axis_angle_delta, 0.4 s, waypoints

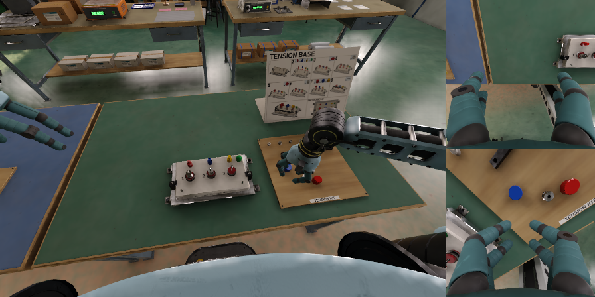R 339 -268 84, 0 1 -100, -65 -76 -1, 27, tips 19 -22 131, 19 22 131, -19 22 131, -19 -22 131. L 378 361 311, 0 0 -100, 0 -100 0, 112, tips 19 66 131, 19 -66 131, -19 -66 131, -19 66 131. Base. Camera 125 -10 571, 57 -8 -81, -13 -99 0

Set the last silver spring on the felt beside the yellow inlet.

right position: -0.9 -6.7 -3.7; rotation: -0.08 0.03 -1.00 10.4; thumb: 0.0 0.1 0.0; index: 0.0 0.0 0.0; middle: 0.0 0.0 0.0; ring: 0.0 0.0 0.0
left position: 0.0 0.0 0.0; rotation: 0.99 0.09 -0.10 0.1
base: 0.0 0.0 0.0
